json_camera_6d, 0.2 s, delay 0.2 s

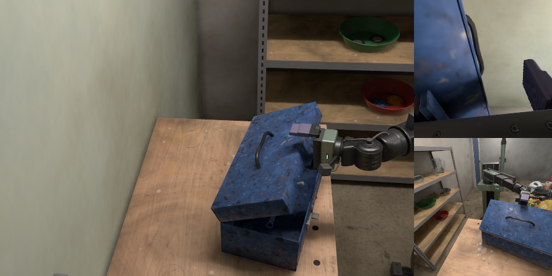R 235 19 1341, -93 -12 35, -13 -77 -62, 94. Base. Camera 1164, -5 -76 -65
{"arm": {"position": [0.235, 0.019, 1.341], "rotation": [-0.345, 0.626, -0.699, -0.135, -0.770, -0.624], "gripper": 0.094}, "base": [0.000, 0.000, 0.000]}

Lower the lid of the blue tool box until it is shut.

{"arm": {"position": [0.242, 0.059, 1.373], "rotation": [-0.345, 0.623, -0.702, -0.390, -0.776, -0.497], "gripper": 0.094}, "base": [0.000, 0.000, 0.000]}
